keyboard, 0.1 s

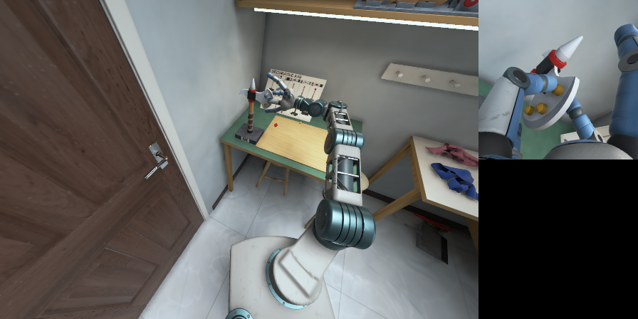R 157 432 815, -77 9 63, 63 0 78, 15, tips 0 -16 156, 97 0 156, 0 18 156, -98 0 156. Base. Camera 768, 0 77 64, 100 0 0

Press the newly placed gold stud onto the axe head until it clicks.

> x15
